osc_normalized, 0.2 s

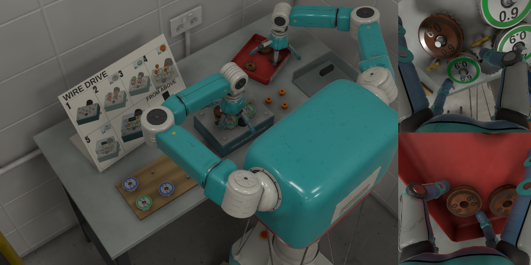R 521 -382 16, 1 0 -100, 66 -75 0, 59, tips 0 -37 123, 93 0 111, 0 36 123, -92 0 112. L 363 8 99, 0 0 -100, 18 -98 0, 60, tips 0 36 123, 93 0 111, 0 -37 123, -93 0 111. Base. Camera -376 769 1453, 46 -38 -80, -66 -75 -1

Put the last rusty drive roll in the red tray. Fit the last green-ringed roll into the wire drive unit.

[0.001, 0.003, 0.032, 0.000, 0.000, 0.000, 0.05, 0.000, 0.000, 0.000, 0.006, 0.000, -0.005, 0.000, 0.004, 0.006, -0.010, 0.000, -0.010, 0.000, 0.004, 0.035, 0.000, 0.000, 0.000, 0.05, 0.000, 0.000, 0.000, 0.000, 0.000, 0.000, 0.000, 0.000, 0.000, -0.008, 0.000, -0.003, 0.000, 0.000, 0.000]
